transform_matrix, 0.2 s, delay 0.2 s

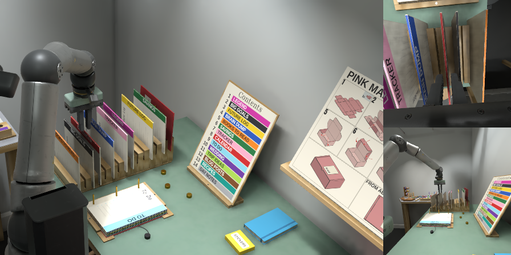R 464 -339 189, 0 0 -100, -1 100 0, 13. Camera -1069 356 1282, 68 -49 -54, -56 -83 6
matrix: -1.000 -0.005 -0.005 0.464 -0.005 1.000 0.004 -0.339 0.005 0.004 -1.000 0.189; gripper: 0.013

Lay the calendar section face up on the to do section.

matrix: -1.000 -0.004 0.000 0.464 -0.004 1.000 0.003 -0.340 0.000 0.003 -1.000 0.157
